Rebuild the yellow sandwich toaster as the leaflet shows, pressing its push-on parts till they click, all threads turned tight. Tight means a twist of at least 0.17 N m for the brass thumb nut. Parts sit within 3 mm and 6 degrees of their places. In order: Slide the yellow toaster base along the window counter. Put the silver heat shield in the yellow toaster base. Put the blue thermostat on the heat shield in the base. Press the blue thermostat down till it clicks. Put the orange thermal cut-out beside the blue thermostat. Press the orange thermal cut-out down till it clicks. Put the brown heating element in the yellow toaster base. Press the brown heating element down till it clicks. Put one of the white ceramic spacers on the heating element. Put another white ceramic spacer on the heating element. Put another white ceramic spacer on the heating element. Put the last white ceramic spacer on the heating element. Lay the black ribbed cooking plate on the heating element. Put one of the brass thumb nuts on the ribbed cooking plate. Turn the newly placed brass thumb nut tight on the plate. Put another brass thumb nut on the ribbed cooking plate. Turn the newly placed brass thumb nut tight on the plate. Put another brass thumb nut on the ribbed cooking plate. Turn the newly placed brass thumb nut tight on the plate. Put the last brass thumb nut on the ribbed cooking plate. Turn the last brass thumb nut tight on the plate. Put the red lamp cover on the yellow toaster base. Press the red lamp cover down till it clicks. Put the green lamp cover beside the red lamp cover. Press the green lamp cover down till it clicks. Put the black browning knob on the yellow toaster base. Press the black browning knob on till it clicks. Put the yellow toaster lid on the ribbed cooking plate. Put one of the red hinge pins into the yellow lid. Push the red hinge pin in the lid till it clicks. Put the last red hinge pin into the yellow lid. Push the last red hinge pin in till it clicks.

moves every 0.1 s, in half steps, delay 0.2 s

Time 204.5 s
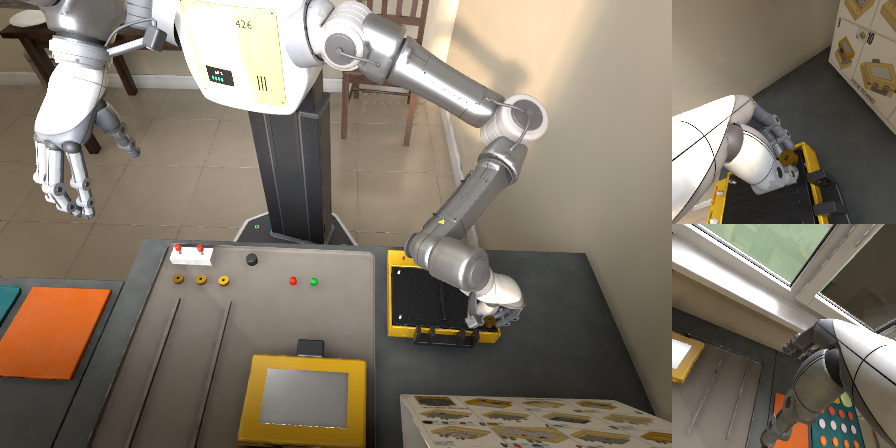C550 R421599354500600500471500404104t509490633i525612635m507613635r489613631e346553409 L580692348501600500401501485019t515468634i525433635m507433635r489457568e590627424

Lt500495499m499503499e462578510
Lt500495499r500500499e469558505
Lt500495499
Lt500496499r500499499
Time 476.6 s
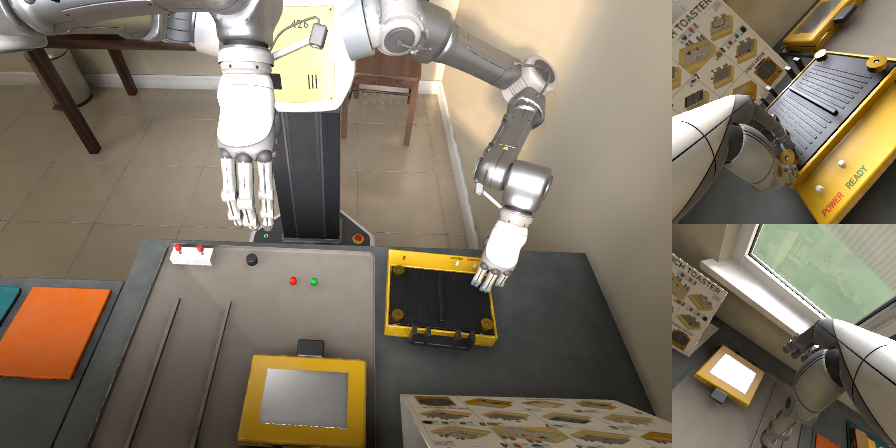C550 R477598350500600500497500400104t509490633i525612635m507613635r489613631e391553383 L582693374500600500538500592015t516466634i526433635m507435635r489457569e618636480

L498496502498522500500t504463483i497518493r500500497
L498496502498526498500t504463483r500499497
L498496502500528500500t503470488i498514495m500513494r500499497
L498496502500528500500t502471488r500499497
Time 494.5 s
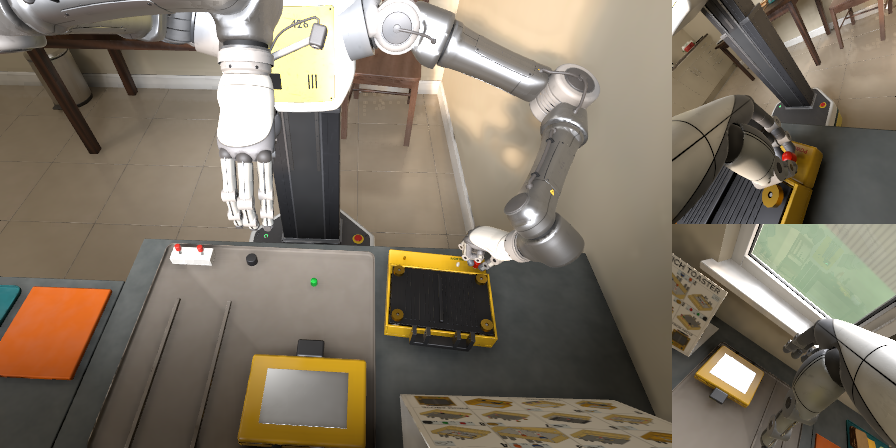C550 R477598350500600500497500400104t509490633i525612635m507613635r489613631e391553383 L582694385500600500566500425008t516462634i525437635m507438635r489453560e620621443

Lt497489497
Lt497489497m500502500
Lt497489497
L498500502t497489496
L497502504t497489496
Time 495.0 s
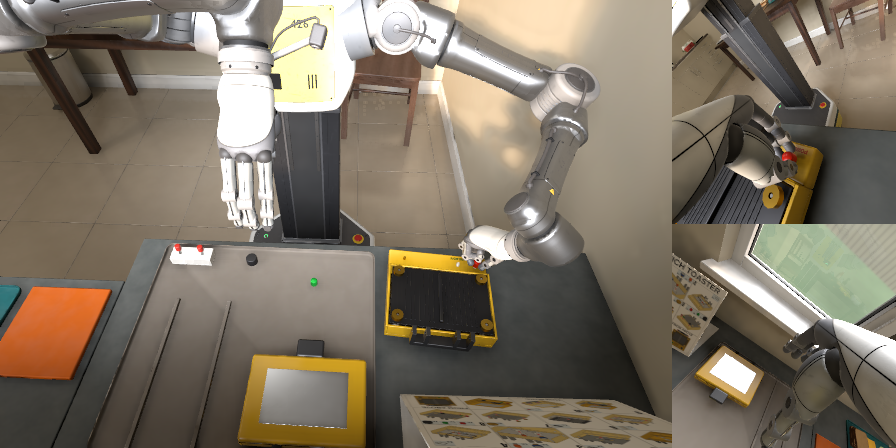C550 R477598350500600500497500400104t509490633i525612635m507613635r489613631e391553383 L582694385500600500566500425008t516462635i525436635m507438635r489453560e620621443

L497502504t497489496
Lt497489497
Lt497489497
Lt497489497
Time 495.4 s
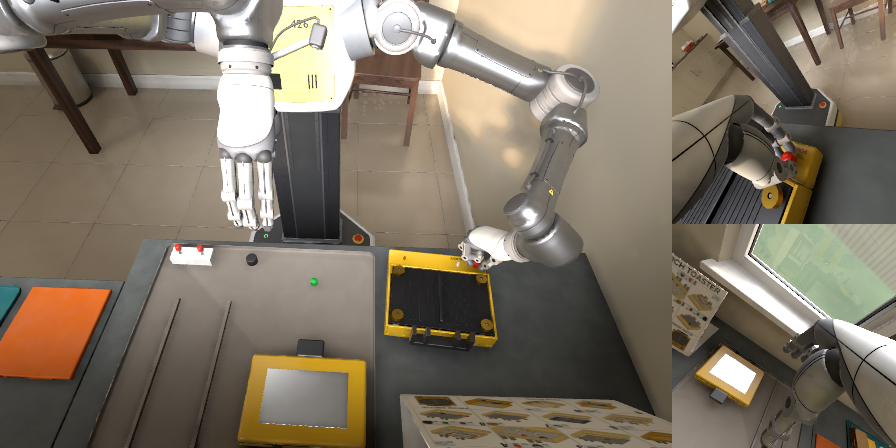C550 R477598350500600500497500400104t509490633i525612635m507613635r489613631e391553383 L582695385500600500566500425008t516462634i525436635m507438635r489453560e620621443

L498498502498500500500t497488496i499507498m500503499
L497498504494500501500t497487495i499508497m500504498
L497498506492500501500t497486495i499509497
L499502506490500500500t497486495i498509497
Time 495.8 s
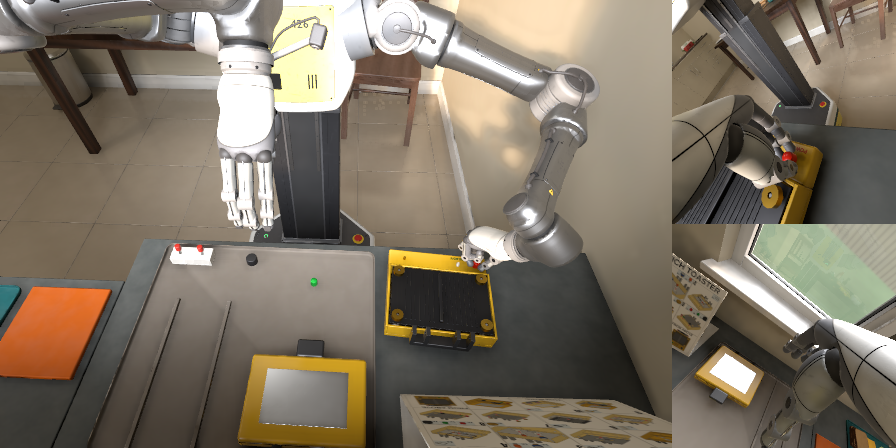C550 R477598350500600500497500400104t509490633i525612635m507613635r489613631e391553383 L582695385500600499566499425008t516462634i526437635m507438635r489453560e620621443

L499504504492500501500t498489497i498506498m500503499
L497502504t499496499i499502499m500501500
L497500504498500500500t500501500i500499500m500499500
hold
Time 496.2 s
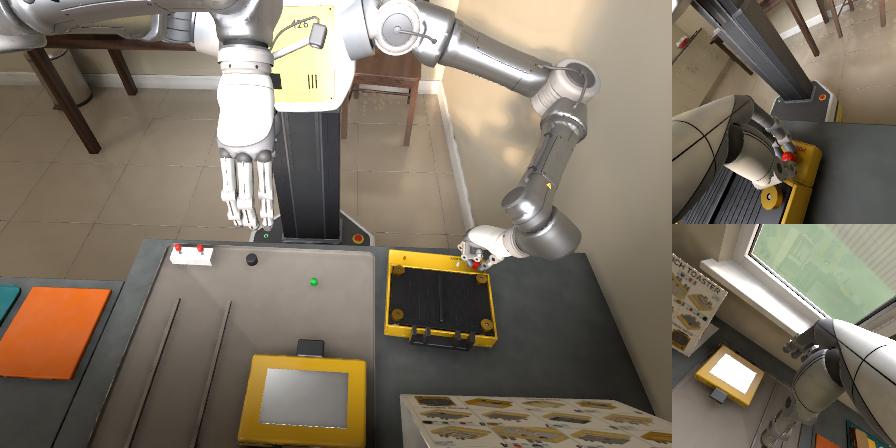C550 R477598350500600500497500400104t509490633i525612635m507613635r489613631e391553383 L582695385499600493566495425008t516462634i526437635m507439635r489453560e621620446

Li500499500m500498500
Lt500500499i500499500
Lt500502500i500496500m500496500
Lt499505500i500494500m500493500r500501503
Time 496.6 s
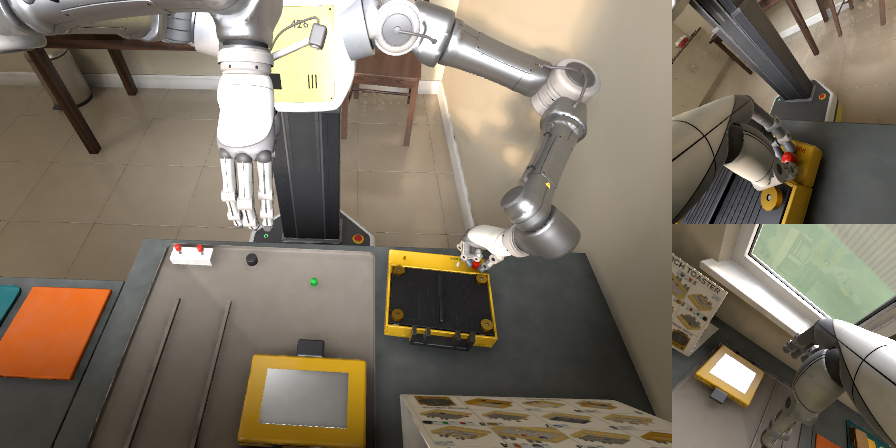C550 R477598350500600500497500400104t509490633i525612635m507613635r489613631e391553383 L582696385499600493566495425012t516464634i526436635m507437635r489453560e621620446

Lt499505500i500496500m500494500r500503507
Lt500503500r500503507
L498496502r500502507
L498488500504500499500
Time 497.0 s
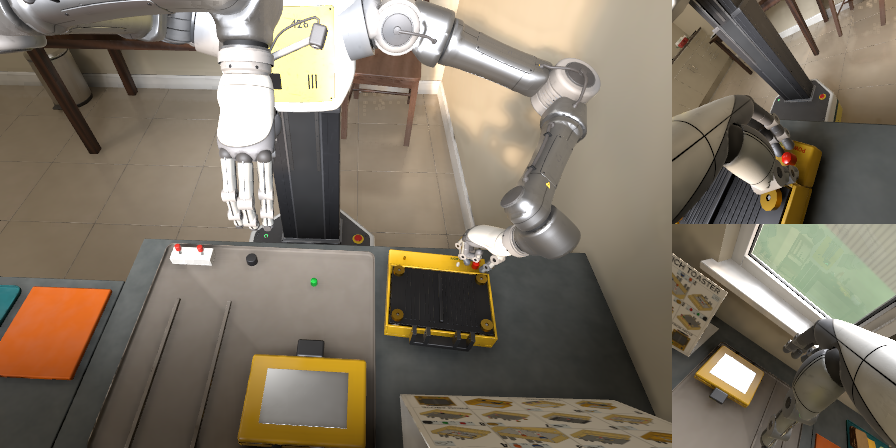C550 R477598350500600500497500400104t509490633i525612635m507613635r489613631e391553383 L582696385499600493566495425022t515469634i526430635m507430635r489455565e621620446

L498478500508500499500r500500503
L498472502508500499500
L498474502508500499500
L498484502
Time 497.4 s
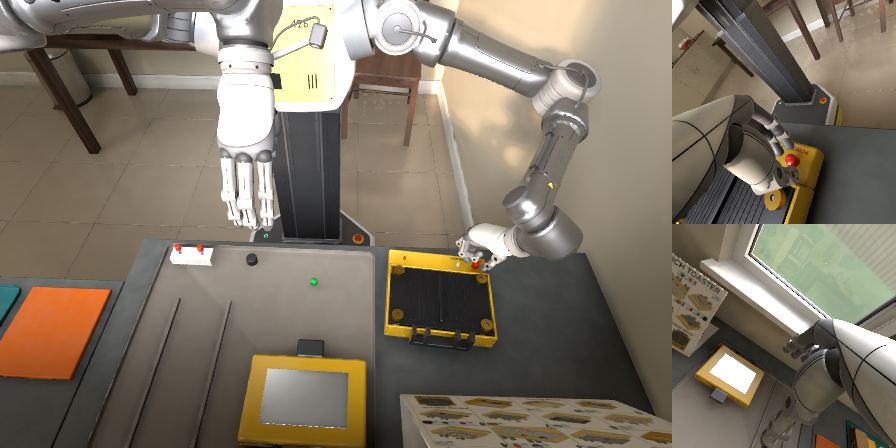C550 R477598350500600500497500400104t509490633i525612635m507613635r489613631e391553383 L582693385500600496567498425023t515469634i526430635m507430635r489457570e621620445

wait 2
Lt500498500i500501500m500501500
Lt501495500i500504500m500505500
hold
Lt501496500i500504500m500505500
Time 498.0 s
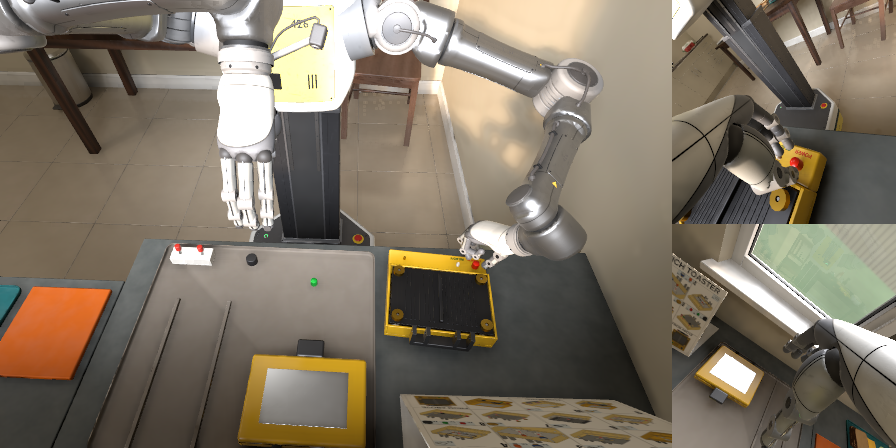C550 R477598350500600500497500400104t509490633i525612635m507613635r489613631e391553383 L582690385500600499567500425022t515469634i526431635m507430635r489456571e620619443

Lt501496500i500504500m500505500
Li500504500m500505500
Lt501496500i500504500m500505500
Lt501496500i500504500m500505500
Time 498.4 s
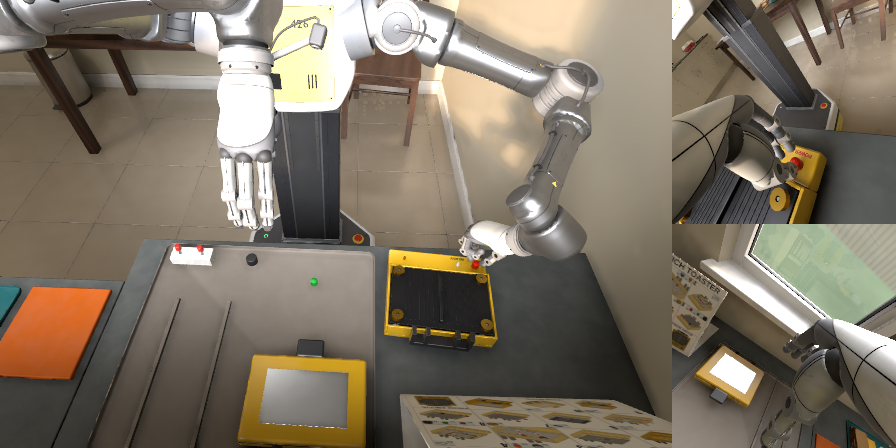C550 R477598350500600500497500400104t509490633i525612635m507613635r489613631e391553383 L582690385500600499567500425011t516463634i526436635m507436635r489456571e620619443

Li500504500m500505500
Lt501496500i500505500m500504500
L498500502t501496500i500505500
L498510502
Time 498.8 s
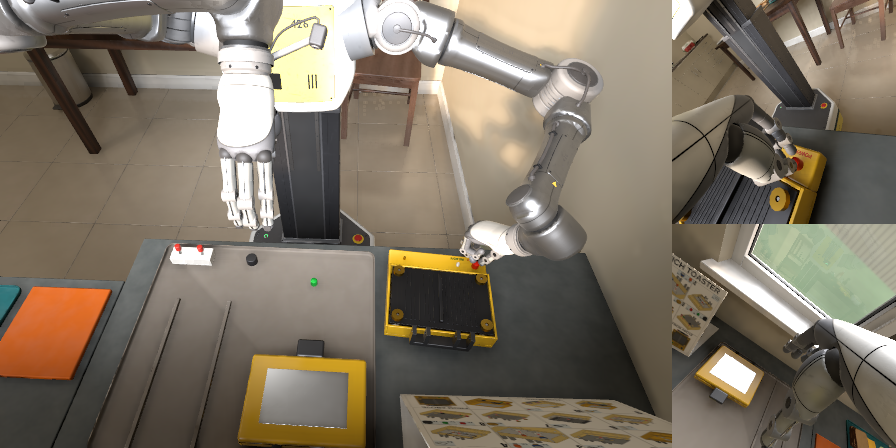C550 R477598350500600500497500400104t509490633i525612635m507613635r489613631e391553383 L582690385500600499567500425001t517458634i526441635m507443635r489456571e620619443

L498520502t500498499i499502499m500502499
L497526504t501493497i498504498m500504498r500500498
L499526504t501487496i498506498m500505498r500500497
L499524504t501486495i498507497m499507497r500500497
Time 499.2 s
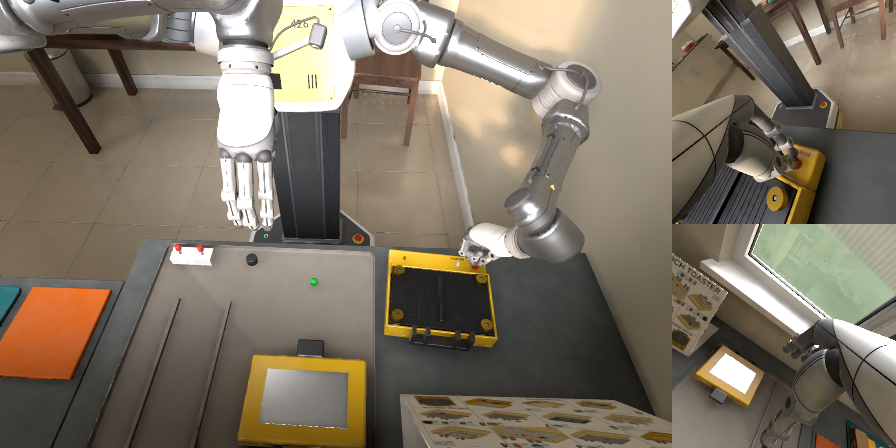C550 R477598350500600500497500400104t509490633i525612635m507613635r489613631e391553383 L582693385500600499566500425000t518456634i526444635m507446634r489456571e620620443

Lt501486495r500500497
Lt501487495i498507497r500500497
L499522506t501487495r500500497
Lt501488496m500504498r500499497
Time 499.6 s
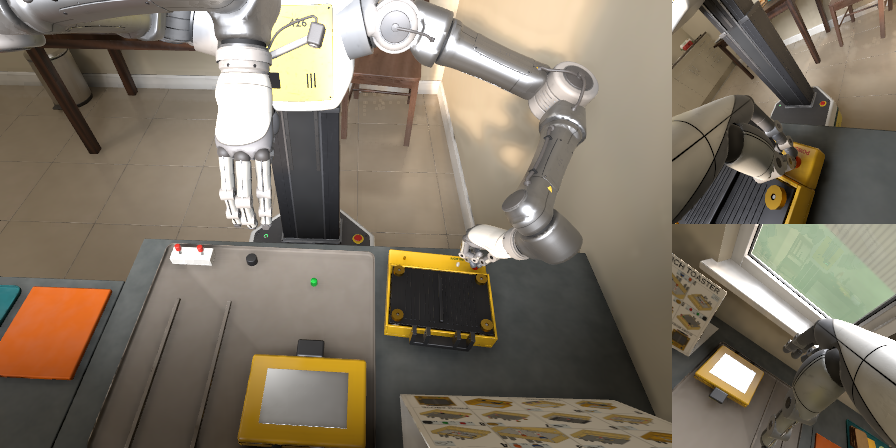C550 R476598350500600500497500400104t509490633i525612635m507613635r489613631e391553383 L582694385500600499566499425000t518455634i526444635m506449634r489456567e620621443

L499526506t501488496r500499497
L499528506t501487496r500499497
L499530506t501487496
Lt501487495r500499498
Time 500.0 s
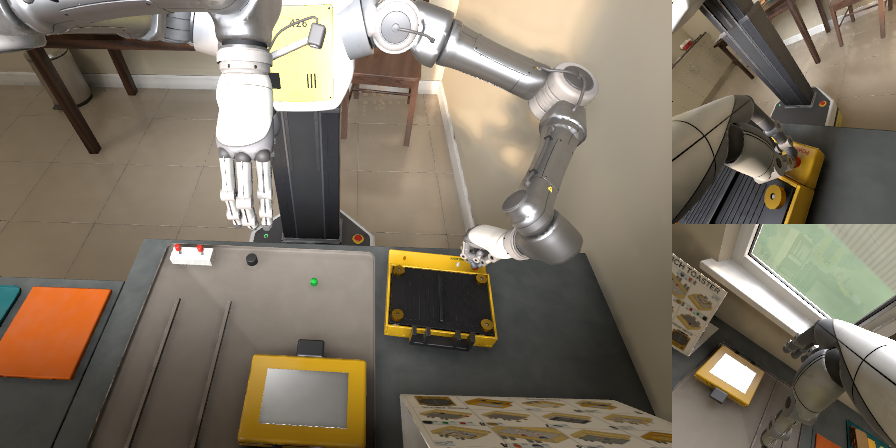C550 R476598350500600500497500400104t509490633i525612635m507613635r489613631e391553383 L582694385500600499567499425000t518455633i526444635m506449634r489455563e620621443

Lt501487495
Lt501487495r500498499
L499526506t501488496
L495506505t501489496
L489480504t501489497i498507498
L465450505t501489497m500503499
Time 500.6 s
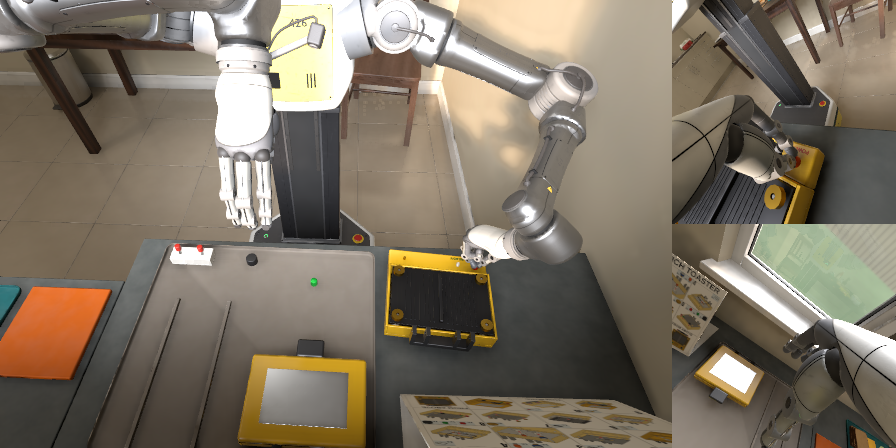C550 R476598350500600500497500400104t509490633i525612635m507613635r489613631e391553383 L582694385500600499566499425000t518455633i526444635m506449634r489453560e620621443

L440426509t501490497i499505498
L416432520t500496498i499500499m500498500r500501502
L402450530t498508500i500491500m501488501r500503507
L399474537t497515501i501484501m500481501r500501507
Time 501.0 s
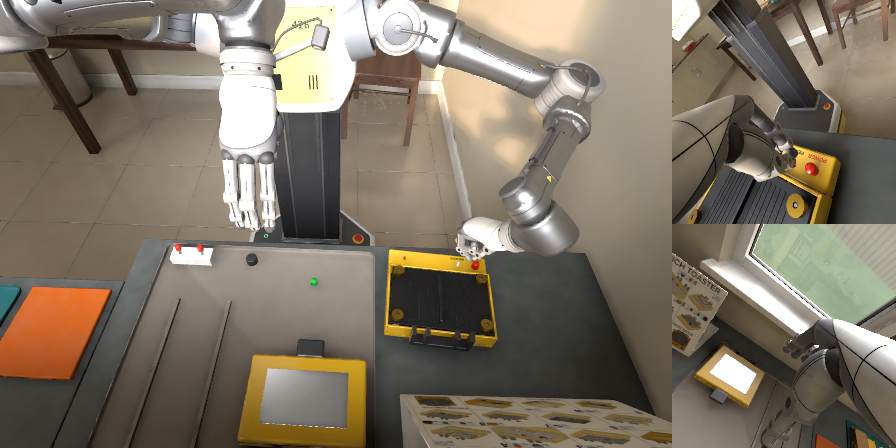C550 R477598349500600500497500400104t509490633i525612635m507613635r489613631e391553383 L575685385500600499567499425000t518454634i526445635m506448634r489453560e621617443

L399490541t497516501i501486500m500483501r500503508e489518480
L395496537i500492500r500501505
L388496530m500497500
L386498515
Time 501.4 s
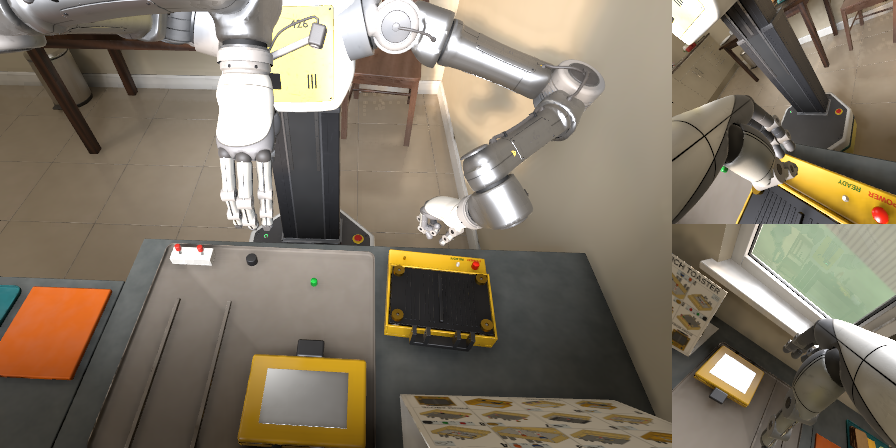C550 R477598350500600500497500400104t509490633i525612635m507613635r489613631e391553383 L552678394501600499566499425022t515468634i526430636m506430635r489456569e618620438

L387500501
L389500483
L391498469
L397498456
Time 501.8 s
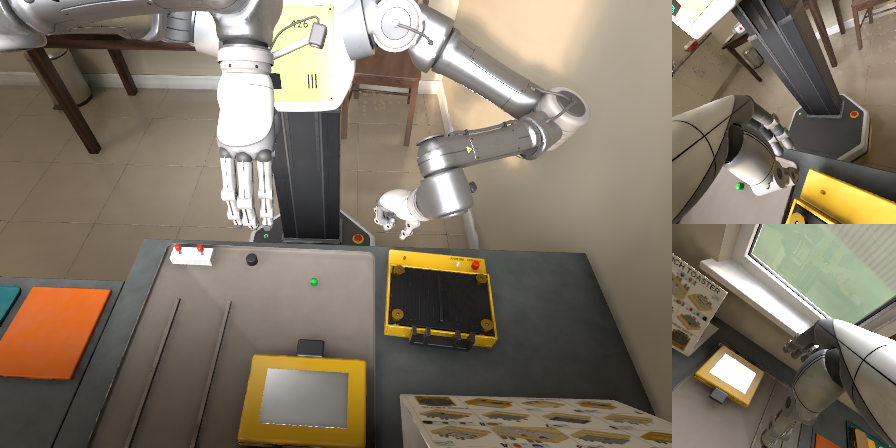C550 R477598350500600500497500400104t509490633i525612635m507613635r489613631e391553383 L531678396501600499566499425026t515470634i526429635m507428635r489456571e612629429

L401500448
L403510447
L405522449
L409540460
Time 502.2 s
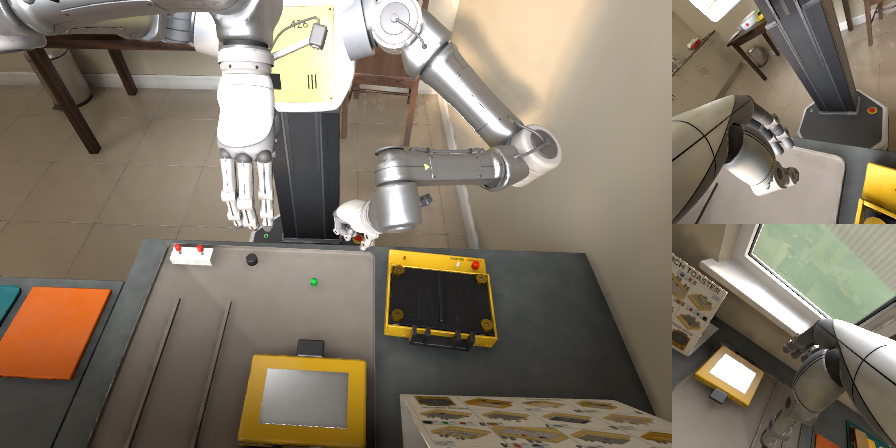C550 R477598350500600500497500400104t509490633i525612635m507613635r489613631e391553383 L509678387500600500566500425026t515470634i526429636m507428635r489456571e595638411

L419554474
L445558488
L472550496
L492530501
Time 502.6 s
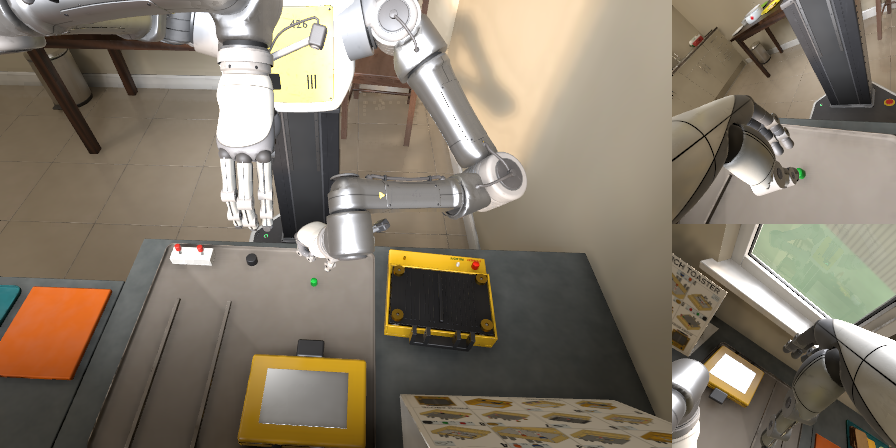C550 R477598350500600500497500400104t509490633i525612635m507613635r489613631e391553383 L490687378500600500566500425026t515471634i526429636m507428635r489456571e577645401

L498510502
L500502502
hold
hold
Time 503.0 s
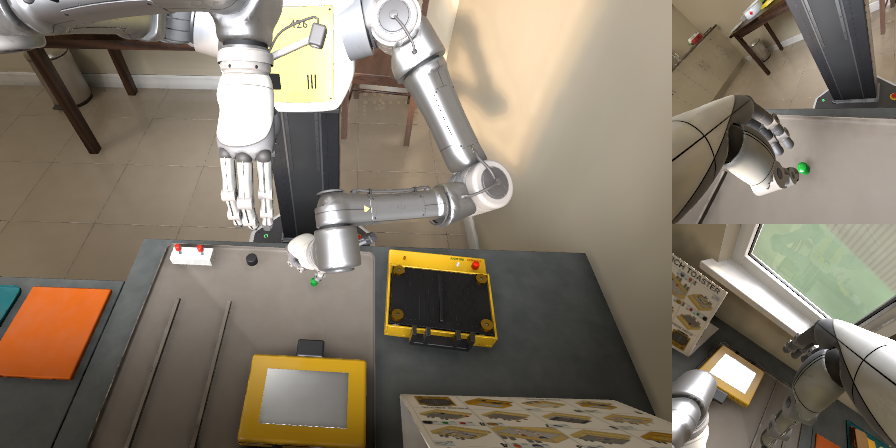C550 R477598350500600500497500400104t509490633i525612635m507613635r489613631e391553383 L486693378500600500566500425026t515471634i526429636m507428635r489456571e574649401

hold
hold
L502500500
hold
hold
